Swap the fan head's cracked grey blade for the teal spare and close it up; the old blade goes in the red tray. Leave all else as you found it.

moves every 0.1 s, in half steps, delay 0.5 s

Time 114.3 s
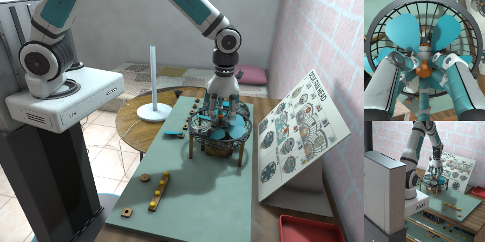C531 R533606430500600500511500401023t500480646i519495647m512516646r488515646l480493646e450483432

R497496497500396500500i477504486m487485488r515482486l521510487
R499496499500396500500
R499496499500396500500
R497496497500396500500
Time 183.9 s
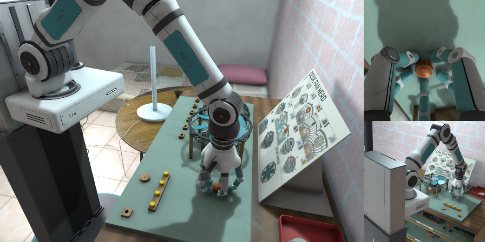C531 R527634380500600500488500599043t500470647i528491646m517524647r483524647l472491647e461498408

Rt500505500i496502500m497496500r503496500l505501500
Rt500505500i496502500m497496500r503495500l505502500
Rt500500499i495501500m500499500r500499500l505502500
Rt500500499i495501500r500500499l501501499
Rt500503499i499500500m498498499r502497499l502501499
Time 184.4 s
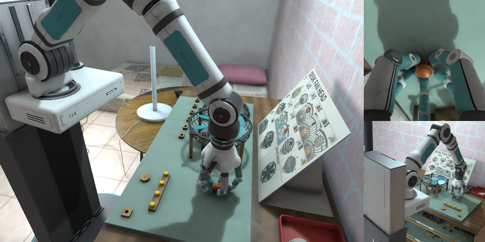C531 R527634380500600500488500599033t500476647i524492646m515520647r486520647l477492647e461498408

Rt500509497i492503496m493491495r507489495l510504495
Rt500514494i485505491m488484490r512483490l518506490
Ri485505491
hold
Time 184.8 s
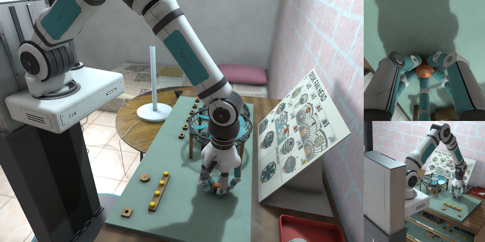C531 R527634380500600500488500599029t500478647i520494647m514518647r487518648l481493648e461498408

Rm490486491r510485490
Rl516506491
hold
R499496499
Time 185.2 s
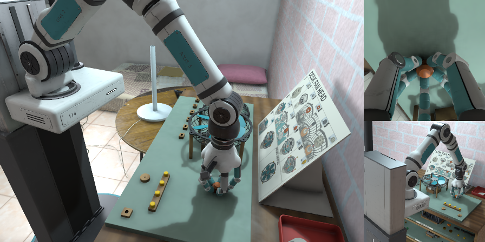C531 R527634380500600500488500599025t500480647i519494646m512517647r488517647l482494647e461498408

R499486499
R497474500
R497468500
R497470500
R499482499
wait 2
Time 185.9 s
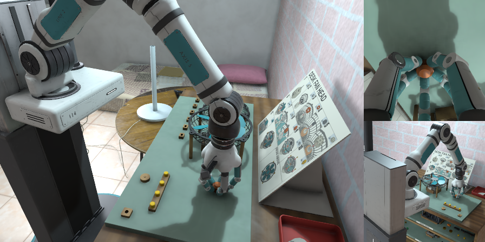C531 R527632380500600500488500599025t500480647i519494646m512517647r488517647l482494647e460496408

R497498500m491485491r509485491
R497494500
R497474500
R497450503500498500500
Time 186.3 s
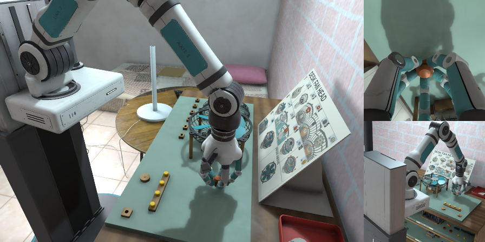C531 R527627380500600500488500599025t500480647i519494646m512517647r488517647l482494647e458495409

R499424514500492500500
R503412530500484500500
R507420556500470500500t500513493i484506490m490484490r510484490l516507490
R507438577501458501500t500515492i482506489m489483489r511482488l519507489
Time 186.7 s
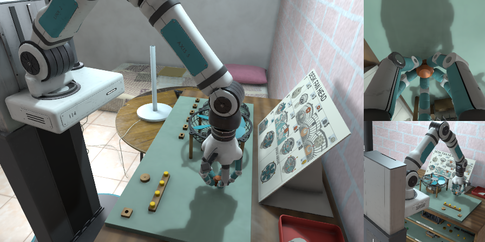C531 R527626380500600500488500599025t500480647i519494646m512517647r488517647l482494647e457493410

R508460592501450501500t500512493i485505491m491485491r509484490l515506491
R511476598500446500500t500514493i483506490m490483490r510483489l517507490
R510482601500444500500t500512494i485505491m491485491r509484490l515506491
R509482600503444500500
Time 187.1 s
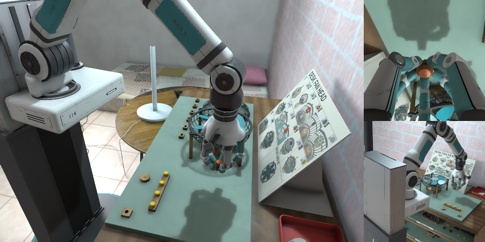C531 R528610385500600500479501598025t500480647i519494646m512517647r488517647l482494647e450486416

R509482597503446500500t500513494i484506491l516507491
R510486591501450499500t500515492i482506489m489483489r511482488l518507489
R505498568501464499500t500516491i480507487m488481487r512480486l520508487
R502508538501478501500t500517491i479507487m487480487r513479486l521508487
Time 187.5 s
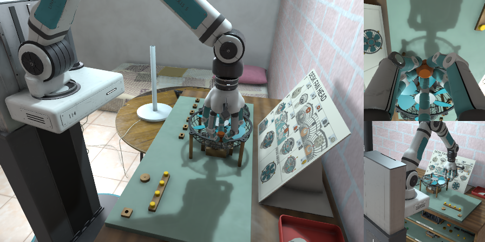C531 R530602406500600499443501582025t500480647i519494646m512517647r488517647l482494647e447482425

R499508514501490501500t500514492i482506489m489483489r511482488l518507489
R497502503501498499500t500512495i485505492m492485492r509484491l515506492
hold
Rt500512494m492485491
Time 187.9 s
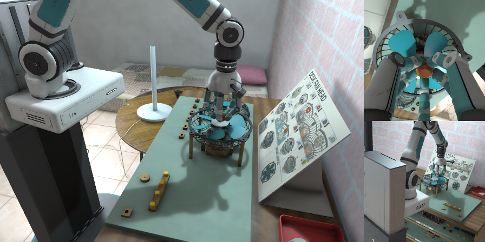C531 R533599427500600500416500554025t500480647i519494646m512517647r488517647l482494646e447481432

R499500499l515507491
R499506499
R497514500
R496516498
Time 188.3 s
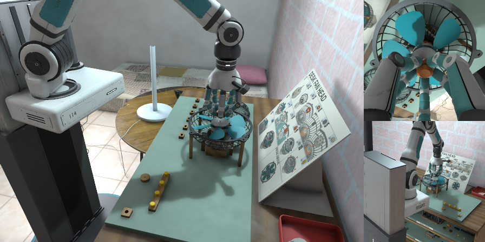C531 R533601431500600500412500548025t500480647i519494646m512517647r488517647l482494647e448482432

R496514498
R497508500
R499504499
R499502499
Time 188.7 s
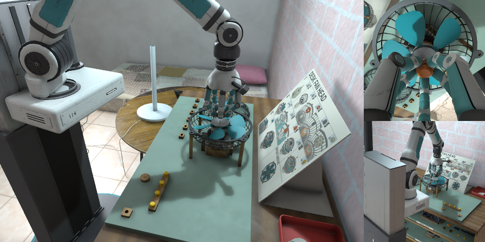C531 R533602431500600500412500548025t500480647i519494646m512517647r488517647l482494647e449482432

R497502500i485506491m492485492r508484491
hold
Rt500513493i484506490m491484491r509483490l516507491
Rt500515492i482507488m490482489r510481488l518508489
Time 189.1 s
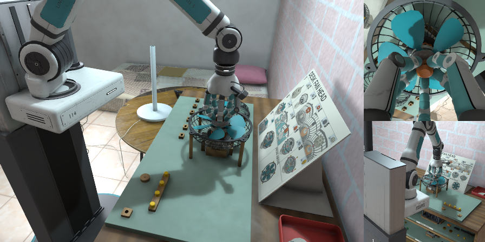C531 R533605431500600500412500548025t500480647i519494646m512517647r489517647l482494647e450483432

Rt500516491i480508487m489481487r511479486l520508487
Rt500517491i479508487m488480487r512479486l521509487
R497500500500502500500i479508486
R497500500500504500500r511479486
R497498500500504500500
R497498500500504500500
R497500500500508500500
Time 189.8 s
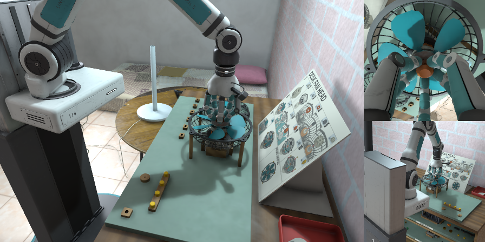C531 R533606431500600500412500548024t500480647i519494646m512517646r489516647l482494646e450483432

R497500500500516500500
R497498500500548500500
R497500500500582500500
R497500500500598500500
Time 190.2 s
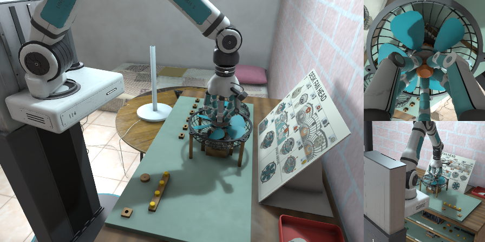C531 R533606431500600500414500550024t500480647i519494646m512517646r489516647l483494646e450483432

R497500500500602500500
R497500500500602500500
R497500500500602500500
R497500500500602500500
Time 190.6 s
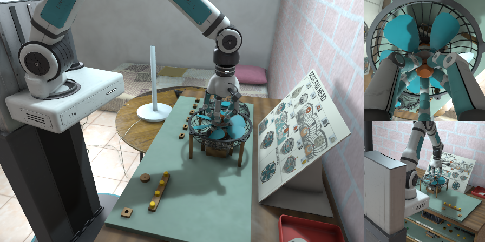C531 R533606430500600500437500577024t500480647i519494646m512517646r489516647l483494646e450483432

R497500500500602500500
R497500500500602500500
R499500501500602500500
R499500501500602500500
